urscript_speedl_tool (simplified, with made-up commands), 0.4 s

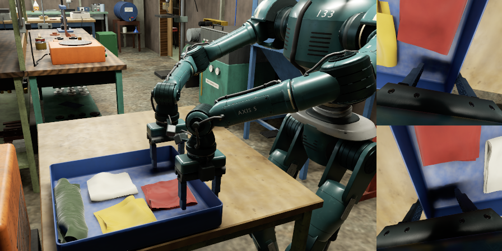R -54 478 913, 0 100 1, -92 1 -40, 73. L 34 475 703, 0 100 -1, 93 1 38, 73. Base. Camera 518, 1 37 93, 100 -2 0

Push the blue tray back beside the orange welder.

right: speedl(in_tool([-0.001, 0.033, 0.000, 0.00, 0.00, 0.00]), a=5)
right: rq_move(87)
left: speedl(in_tool([0.001, -0.033, 0.000, 0.00, 0.00, 0.00]), a=5)
left: rq_move(87)
set_base([0.000, 0.000, 0.000])
